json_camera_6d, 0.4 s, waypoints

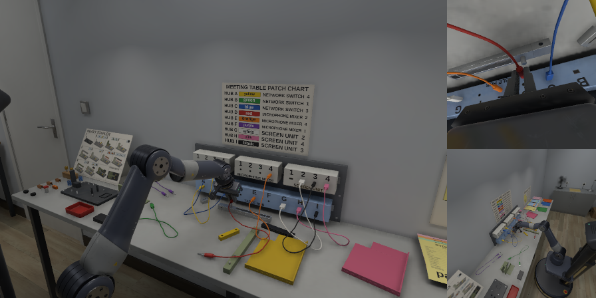R 42 229 1203, 25 67 70, -89 -13 44, 12. Base. Camera 640, -1 -96 -29
{"arm": {"position": [0.042, 0.229, 1.203], "rotation": [-0.390, 0.734, -0.556, -0.886, -0.135, 0.443], "gripper": 0.012}, "base": [0.000, 0.000, 0.000]}

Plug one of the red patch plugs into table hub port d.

{"arm": {"position": [0.042, 0.229, 1.204], "rotation": [-0.390, 0.734, -0.556, -0.886, -0.135, 0.444], "gripper": 0.000}, "base": [0.000, 0.000, 0.000]}
